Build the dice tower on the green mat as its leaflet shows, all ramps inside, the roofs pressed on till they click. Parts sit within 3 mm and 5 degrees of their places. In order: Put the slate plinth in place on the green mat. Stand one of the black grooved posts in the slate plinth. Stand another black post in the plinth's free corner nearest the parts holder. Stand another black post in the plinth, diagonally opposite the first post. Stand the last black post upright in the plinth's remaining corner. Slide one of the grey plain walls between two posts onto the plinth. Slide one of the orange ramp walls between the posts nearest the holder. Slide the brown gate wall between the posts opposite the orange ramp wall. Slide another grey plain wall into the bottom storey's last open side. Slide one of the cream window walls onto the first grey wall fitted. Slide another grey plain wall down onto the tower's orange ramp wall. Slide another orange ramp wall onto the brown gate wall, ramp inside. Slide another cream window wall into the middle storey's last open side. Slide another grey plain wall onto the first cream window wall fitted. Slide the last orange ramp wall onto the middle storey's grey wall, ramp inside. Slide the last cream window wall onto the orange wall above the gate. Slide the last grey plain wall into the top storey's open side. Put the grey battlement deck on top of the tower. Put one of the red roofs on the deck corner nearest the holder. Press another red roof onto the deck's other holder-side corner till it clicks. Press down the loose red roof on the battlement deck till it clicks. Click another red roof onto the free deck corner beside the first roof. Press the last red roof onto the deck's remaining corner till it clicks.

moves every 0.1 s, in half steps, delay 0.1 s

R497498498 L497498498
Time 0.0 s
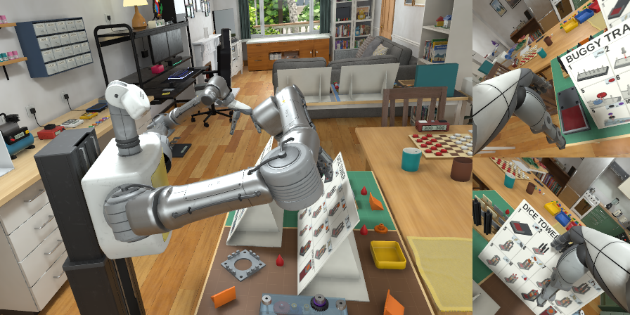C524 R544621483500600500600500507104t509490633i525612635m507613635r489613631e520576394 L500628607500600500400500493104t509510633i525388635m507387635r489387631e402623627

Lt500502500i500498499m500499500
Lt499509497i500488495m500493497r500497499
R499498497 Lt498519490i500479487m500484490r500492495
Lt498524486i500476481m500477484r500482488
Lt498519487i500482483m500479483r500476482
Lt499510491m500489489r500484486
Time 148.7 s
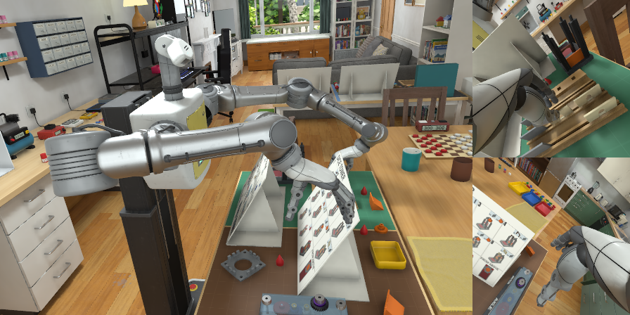C524 R536609409500600500600500492104t509490633i525612635m506613635r489613631e431554377 L594672568491600501598509483013t516464634i526435636m507435636r489456571e557588600

L500498500
hold
L499504502
L499514502499502497500
L499524502
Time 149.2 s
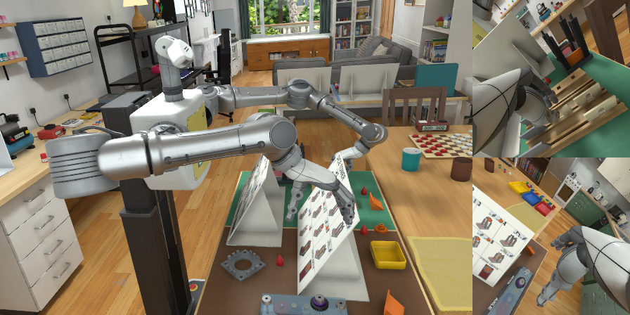C524 R536609409500600500600500492104t509490633i525612635m506613635r489613631e431554377 L595673568492600501598509483013t516464634i526435636m507435636r489456571e557589599

L497530501
L496522502
L498508503
hold
hold
Lt500497500i500504500m500504500
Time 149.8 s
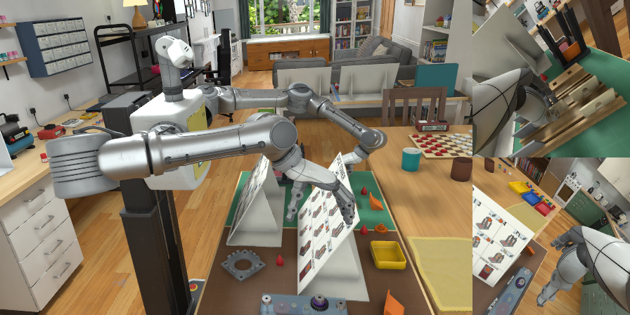C524 R536609409500600500600500492104t509490633i525612635m506613635r489613631e431554377 L595678568492600501598508483013t516464634i526435636m507435636r489456571e557592598

Lt501496500i500506500m500505500
Lt501496500i500506500m500506500
Lt501496500i500506499m500506499
Lt501496500i500505499m500506499
Lt500498499i499502499m500501499
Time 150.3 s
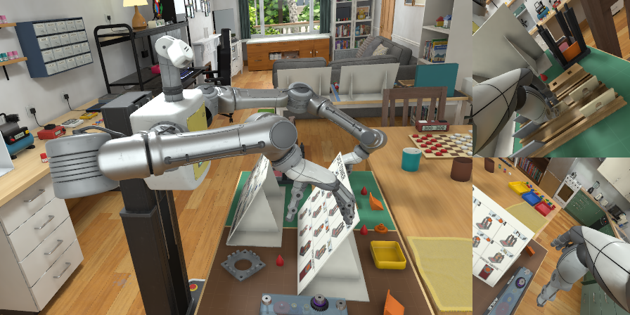C524 R536609409500600500600500492104t509490633i525612635m506613635r489613631e431554377 L595678568492600501598508483001t517460635i527442636m507443636r489456571e557592598

Lt501493497i498504498m499502498r500500498
L499500502t501488495i498506497m499504497r500500497
L499494502t501488496r500500497
L496484502t501489496r500500497
L496478502t501489496r500500497
L498478503t500489496r500500497
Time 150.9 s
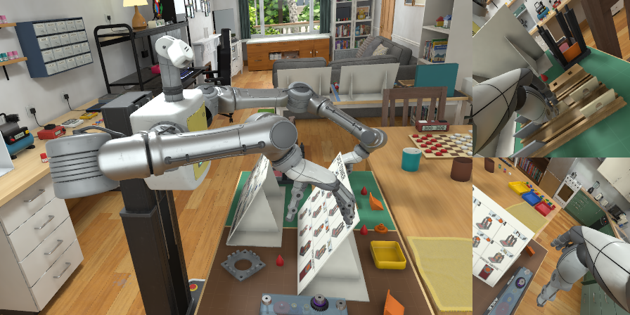C524 R536609409500600500600500492104t509490633i525612635m506613635r489613631e431554377 L595676568492600501598508483000t517458634i526442635m507443634r489456567e557590600

L499484502t500489496m500505498r500499497
L499492502t500490497r500499497
Lt500490497r500499497
Lt500489497
Lt500489496r500499498
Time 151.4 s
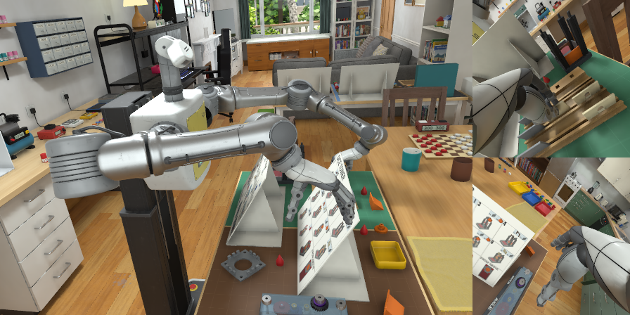C524 R536609409500600500600500492104t509490633i525612635m506613635r489613631e431554377 L595673568492600501598508483000t517458634i526442635m507443635r489455562e557589600

Lt500489496
Lt500489496r499499499
L496498502t500489496
Lt500489496r500499500
Lt500489496
Lt500489496
Lt500489496
Lt500489496
R498490503e508496498 L498492503t500489496i499506498e501494487
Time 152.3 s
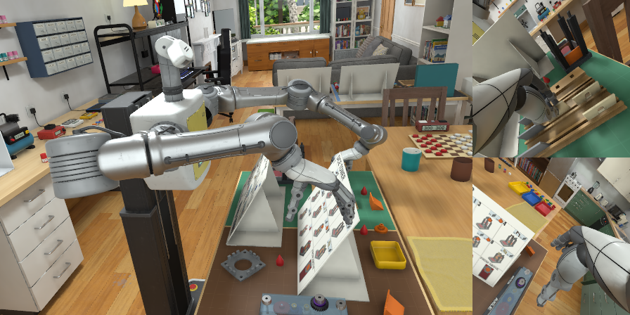C524 R536609409500600500600500492104t509490633i525612635m506613635r489613631e431554377 L595673568492600501598508483000t517458634i526442635m507442635r489453560e557589600

R498480503e508484498 L498480503t500489496e501482487
R498468503e508472498 L499468502t500489496e502472489
R496456502e508464498 L496458502t499489496e501466491
R496446502e507460497 L496448502t499489496e500458496
R499446502e508460498 L496444502t499489496e500458496
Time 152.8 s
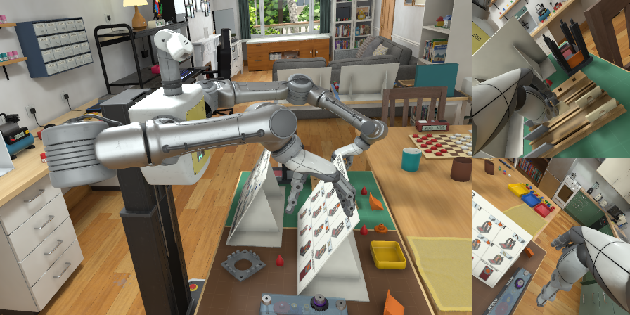C524 R536601409500600500600500492104t509490633i525612635m506613635r489613631e431545377 L595666568492600502598508483000t517458634i526442635m507442635r489453560e557580600

R499452502e508460498 L499450502t499489496e501462491
R498454503e508460498 L499454502t499489496e501462491
R498454503e507460497 L496456502t499489496e501462491
R498454503e508460498 L496456502t499489496e501462491
R496456502e508460498 L498458503t499489496e501464491
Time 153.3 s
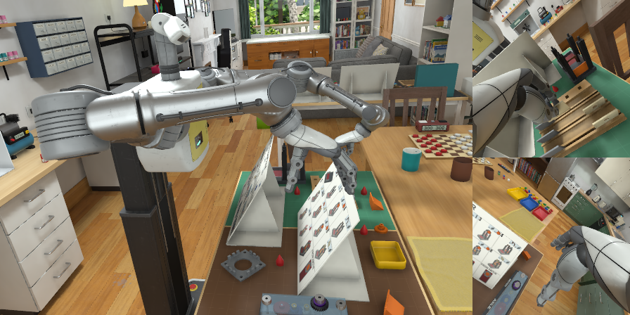C524 R536588409500600500600500492104t509490633i525612635m506613635r489613631e431533377 L594653568492600502598508483000t517458634i526442635m507442635r489453560e557567600

R496456502e508460498 L498456503t499489496e501464491
R499454502e508460498 L499454502t499489496e501462491
R499454502e508460498 L497454501t499489496e501462491
R498456503e508460498 L496456502t499489496e501464491
R496456502e508460498 L498456503t499489496e501462491
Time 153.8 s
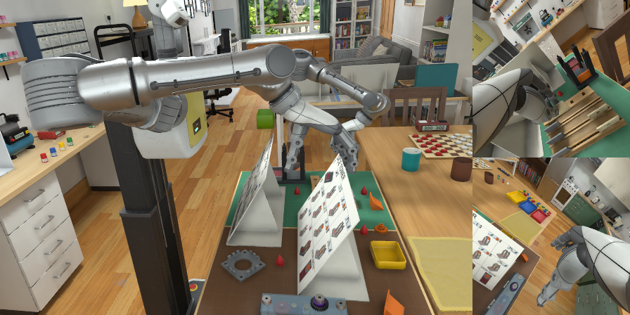C524 R536576409500600500600500492104t509490633i525612635m506613635r489613631e431521377 L595641568492600502598508483000t517458634i526442635m507442635r489453560e557555600

R498460503e508462498 L498460503t499489496e502466489
R498470503e509464497 L496470502t499489496e501472487
R498482503e508480498 L496484502t499489496
Lt499489496
Lt499489496
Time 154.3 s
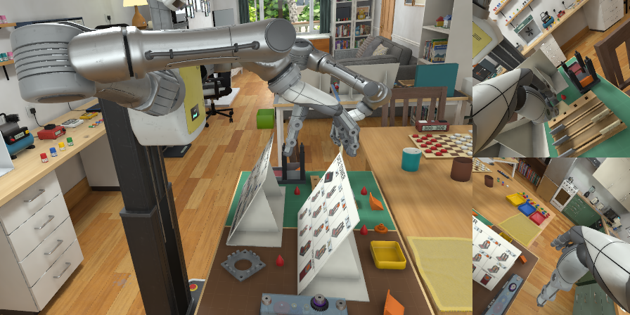C524 R536569409500600500600500492104t509490633i525612635m506613635r489613631e431514377 L594633568492600501598508483000t517458634i526442635m507442635r489453560e557549600

Lt499489496
Lt499489496
Lt499489496
L492498509500494500500t499489496
L481496521500484500500t499489496
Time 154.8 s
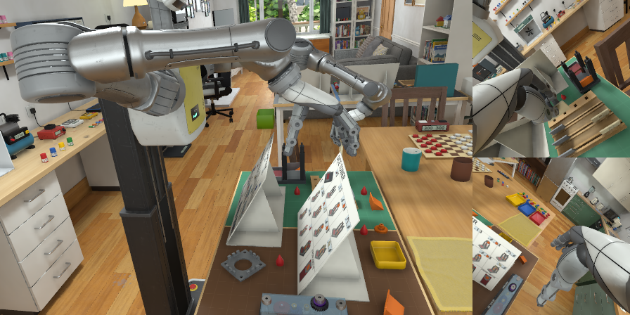C524 R536569409500600500600500492104t509490633i525612635m506613635r489613631e431514377 L594633569492600502598508484000t517458634i526442635m507442635r489453560e557548601

L468496539501470498500t499489496
L455496554502456497500t499489496
Re508504498 L444494564500446496500t499489496e464472603
L442492567499442497500t499489496e456468605
L440492566499440497500t499489496e446472606
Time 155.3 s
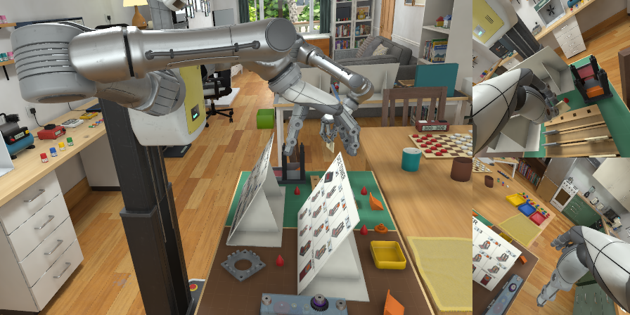C524 R536568409500600500600500492104t509490633i525612635m506613635r489613631e431514377 L583633582495600501597505525000t517458634i526442635m507442635r489453560e548541626

L441494565498440499500t499489496e436474602
L443494566498442499500t499489496e431476596
L442494567498442499500t499489496e426472588
L442494567498442499500t499489496e417472584
L442492567498442499500t499489496e411472578
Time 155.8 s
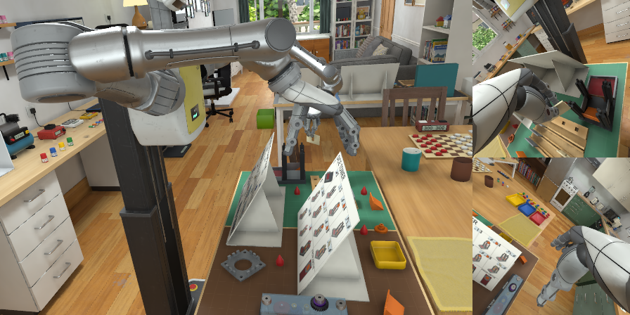C524 R536569409500600500600500492104t509490633i525612635m506613635r489613631e431514377 L568632599497600499570503572000t517458634i526442635m507442635r489453560e528533652

L440492566498442499500t499489496i498505498
L440494566498440499500t499489496
L445500560498446499500t499489496
L453508551498454499500t499489496
L468518534498468499500t499489496
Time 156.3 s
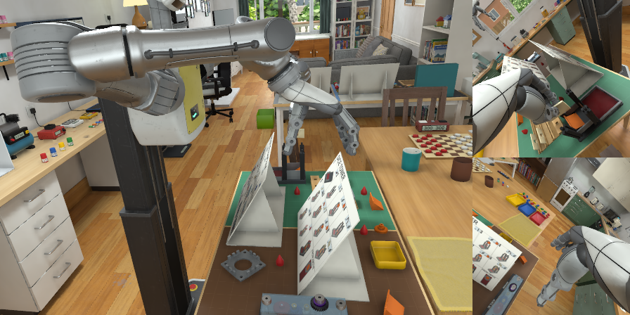C524 R536568409500600500600500492104t509490633i525612635m506613635r489613631e431514377 L553632616500600497525503597000t517458634i526442635m507443635r489453560e503526668

L485528516t499489496
L495526504t499489496
L500512500500500500500t499489496
L498502499t498489496
Lt498489496
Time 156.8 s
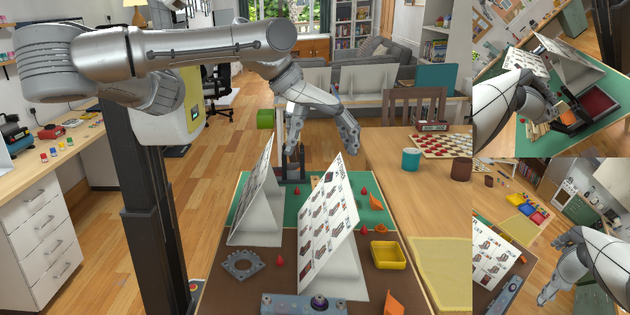C524 R537569409500600500600500492104t509490633i525612635m506613635r489613631e431514377 L552637618500600497519503598000t517458634i526442635m507443635r489453560e502528669

Lt498489496
Lt498489496
Lt498489496
L499498497t498489496
Lt498489496
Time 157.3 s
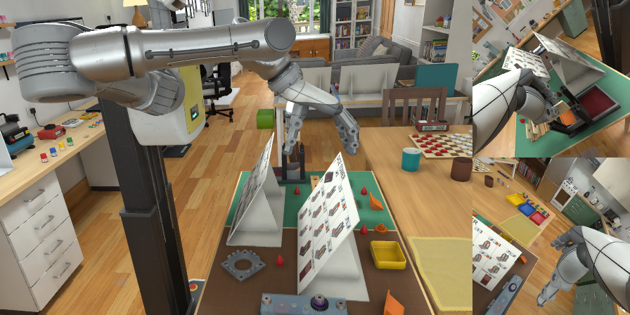C524 R536568409500600500600500492104t509490633i525612635m506613635r489613631e431514377 L552637617500600497519503598000t517458634i526442635m507443635r489453560e502528669

Lt498489496
Lt498490496
Lt498490496
Lt498489497
L498500499t498489497
L498504499497500501500t498489497
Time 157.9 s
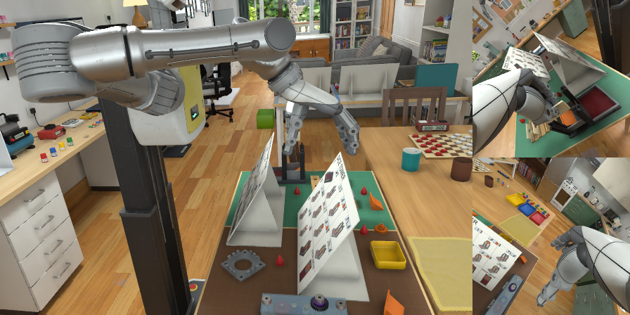C524 R536568409500600500600500492104t509490633i525612635m506613635r489613631e431514377 L552636617500600497519503598000t517458634i526442635m507443635r489453560e502528669

L498510499t498489496
L497514501497500501500t498489496
L499518502t498489496
L497520501t497490496e520508491
L498518499t497490496e516510494
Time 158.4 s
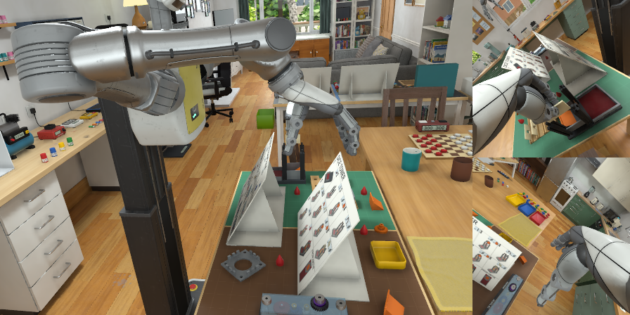C524 R536568409500600500600500492104t509490633i525612635m506613635r489613631e431514377 L552641617499600495519506598000t517458634i526442635m507443635r489453560e505530668

L500514500t497489496e512512496
L497510501t497489496e509508497
Lt497489497i499505499
Lt497489497
Lt497489496
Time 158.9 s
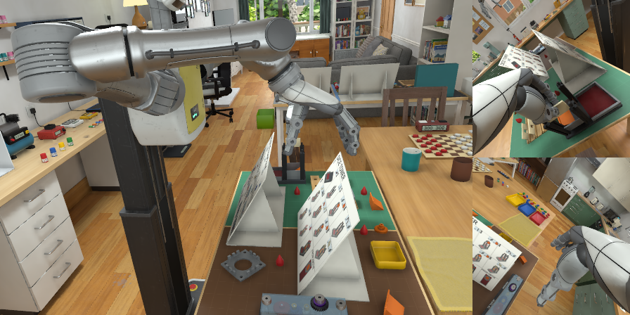C524 R536568409500600500600500492104t509490633i525612635m506613635r489613631e431514377 L552644617499600495519505598000t517458634i526442636m507443635r489453560e506531667

L497502501t497489496
L497520501t497489496
L498542499t497490496
L498558499t497490496
L497564501t497489496
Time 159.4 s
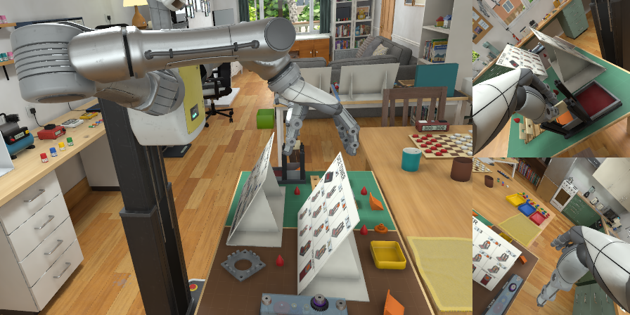C524 R536568409500600500600500492104t509490633i525612635m506613635r489613631e431514377 L552650617499600495519506598000t517458634i526442636m507443635r489453560e510537666

L497556501t497489496i499505498e528538487
L497544501t497489496e521532490
L497530501t497489496
L497520501t497489496
Lt497489496
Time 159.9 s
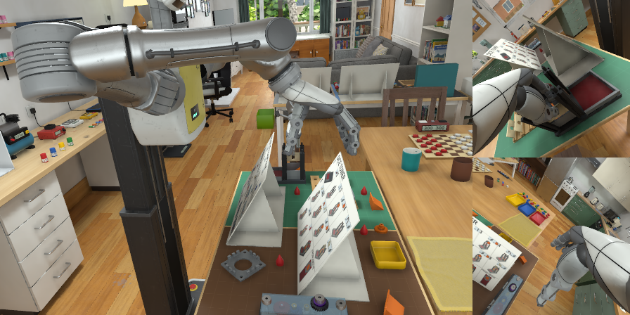C524 R536568409500600500600500492104t509490633i525612635m506613635r489613631e431514377 L552663617499600494519506598000t517458634i526442636m507443635r489453560e514544664

Lt497492497i499504498m499503498
L498498499t499497499i500501499m500501499
Lt500501500i500499500m500499500
hold
Lt500501500i500499500m500499500
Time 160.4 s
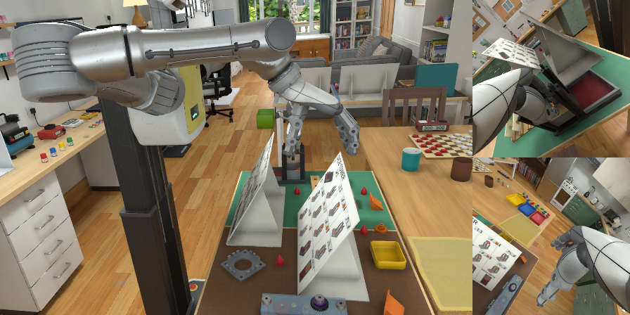C524 R536568409500600500600500492104t509490633i525612635m506613635r489613631e431514377 L552664617499600495519505598002t517459634i526441635m507441635r489453560e514545664

Lt500501500i500499500m500499500
Lt500503500i500497500m500497500
Li500496500m500496500
Lt500503500i500495500m500496500r500502504
Lt500501500i500497500m500497500r500501505
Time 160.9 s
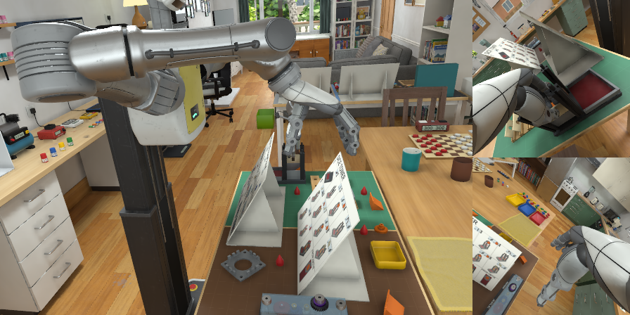C524 R536568409500600500600500492104t509490633i525612635m506613635r489613631e431514377 L552664617499600495519505598009t516463634i526437635m507437635r489453561e514545664

L497494501r500501506
L497470501r500501506
L499442502
L495416504500502500500r500501503
L485402512500508500500r500501502
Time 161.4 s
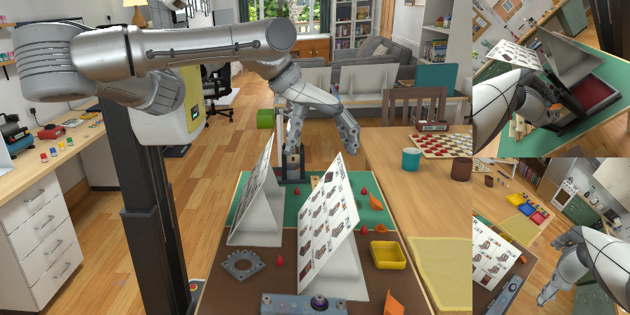C524 R536568409500600500600500492104t509490633i525612635m506613635r489613631e431514377 L552655617500600495519505598012t516463634i526435635m507435635r489456570e509537667

L464406537499518502500t500501500
L442420560499530502500
L428438577498538503500
L420456586500542504500
L417476591500544504500
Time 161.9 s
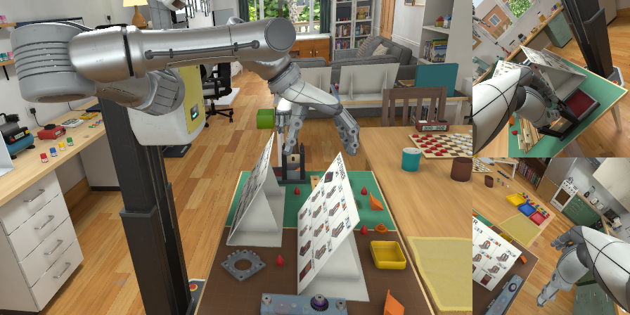C524 R536568409500600500600500492104t509490633i525612635m506613635r489613631e431514377 L539634631498600494542506591013t516464634i526435635m507435635r489457571e492525672

L414490592500544504500
L416496589500544504500
L422498580500540504500
L442500560498530503500
L462500540500520504500
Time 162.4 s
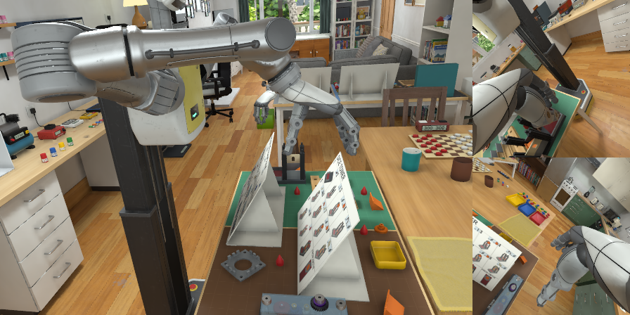C524 R536568409500600500600500492104t509490633i525612635m506613635r489613631e431514377 L518631654495600494572508569013t516464634i526435635m507435635r489457571e482521674

L481500519501510503500
hold
hold
hold
hold
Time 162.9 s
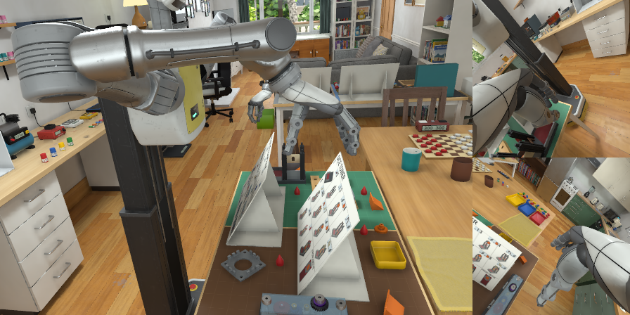C524 R536568409500600500600500492104t509490633i525612635m506613635r489613631e431514377 L514631658493600494576509564013t516464634i526435635m507435635r489457571e481521674

L497500501
hold
L497500501
L497500501
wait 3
B500500495
B500500485
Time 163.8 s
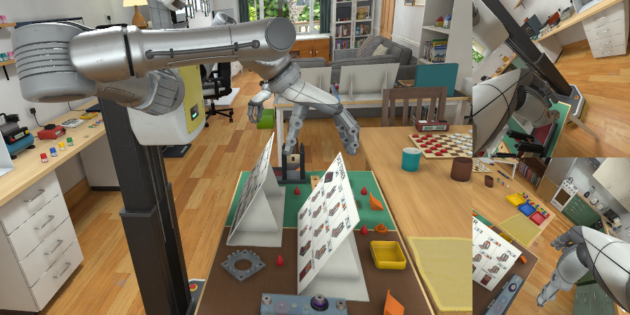C524 R536568409500600500600500491104t509490633i525612635m506613635r489613631e431514377 L515632658493600494577509563013t516464634i526435635m507435635r489457571e482521674

B500500474
B500500464
B499500455
B499500446
B499500438
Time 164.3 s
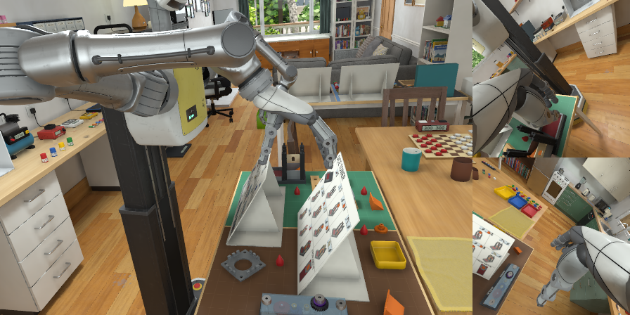C524 R517568395500600500597500477104t509490633i525612635m506613635r489613631e408514378 L533632644492600495585509551013t516464634i526435635m507435635r489457571e503521665

B500500431
B500500427
B499500423
B499499421
B499499420
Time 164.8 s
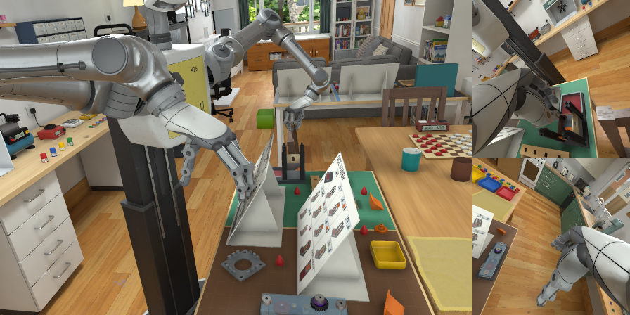C524 R476568376500600500587500451104t509490633i525612635m506613635r489613631e367514390 L560632611491600498596509526013t516464634i526435635m507435635r489457571e537521639

B499500421
B499500424
B500500428
B500500433
B499500440
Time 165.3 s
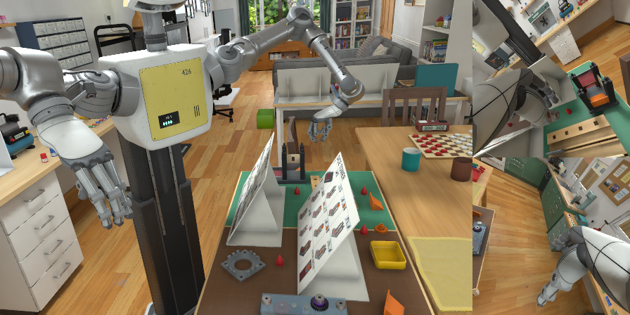C524 R431568369500600500570500428104t509490633i525612635m506613635r489613631e331514413 L577632572491600500600509498013t516464634i526435635m507435635r489457571e563521605

B499500448
B500500457
B500500466
B500500477
B500500487
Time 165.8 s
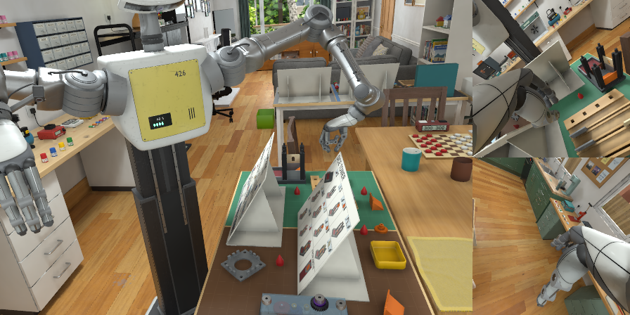C524 R407568371500600500558500419104t509490633i525612635m506613635r489613631e315514430 L582632549491600502598509483013t516464634i526435635m507435635r489457571e573521585

hold
hold
hold
hold
hold
L497520501
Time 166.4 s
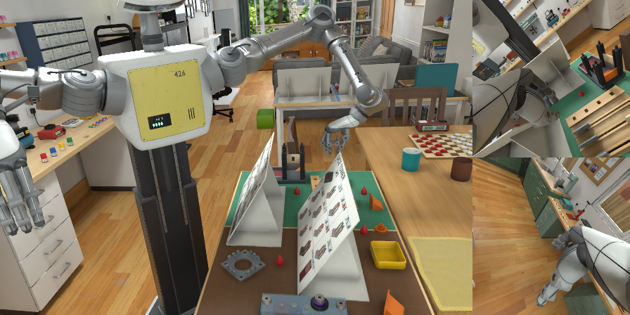C524 R406568371500600500558500418104t509490633i525612635m506613635r489613631e314514430 L582632548491600502598509483013t516464634i526435635m507435635r489457571e573521584

L498544503
L498568503
L498586503
L498598503
L498600503
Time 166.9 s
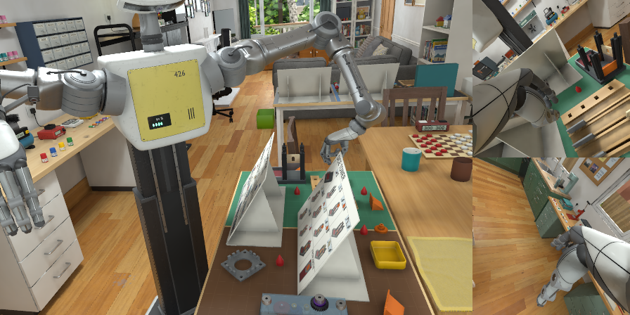C524 R406568371500600500558500418104t509490633i525612635m506613635r489613631e314514430 L582649548490600502598510483013t516464634i526435635m507435635r489457571e580533575

L498590503499500497500
L498576503e516554465
L498554503e510540473
L497534501e505524482
L497514501
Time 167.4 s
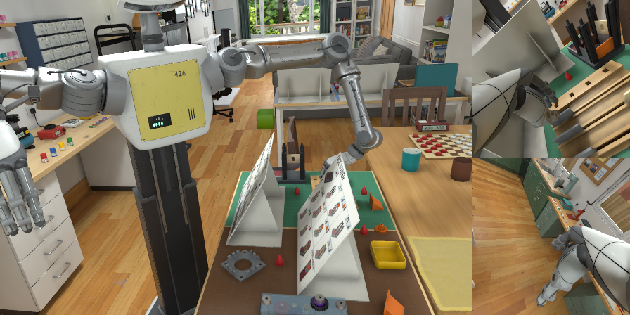C524 R406568371500600500558500418104t509490633i525612635m506613635r489613631e314514430 L582670549491600502598509483013t516464634i526435635m507435635r489457571e584546567

hold
L499498502
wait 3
L498498499
L498496499
hold
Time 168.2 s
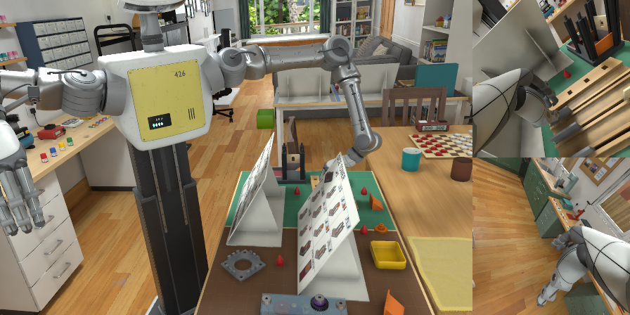C524 R406568371500600500558500418104t509490633i525612635m506613635r489613631e314514430 L582671549491600502598509483013t516464634i526435635m507435635r489457571e584546566

hold
hold
L500506500
L500514500
L499520502
L497522501
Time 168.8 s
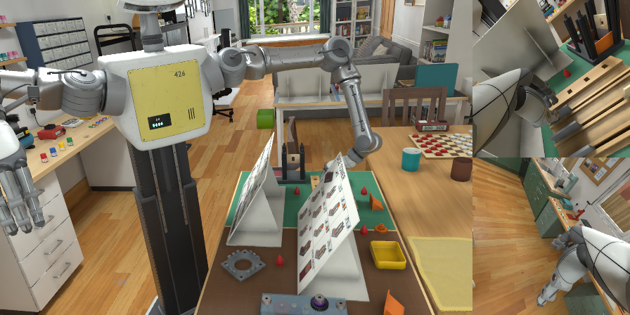C524 R406568371500600500558500418104t509490633i525612635m506613635r489613631e314514430 L582673548491600502598509483013t516464634i526435635m507435635r489457571e584548565

L499522502
L499518502498500499500
L497510501
hold
hold
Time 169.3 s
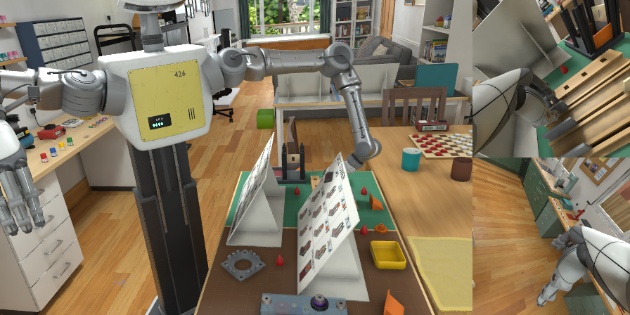C524 R406568371500600500558500418104t509490633i525612635m506613635r489613631e314514430 L582678548491600501598509483013t516464634i526435635m507435635r489457571e584552564

Li499502500m500501500
Lt501496500i499505500m500504500
L499500502i500505500m500504500
Li500505500m500505501
Lt500497501i500505500m500505501
Li500505500m500505500
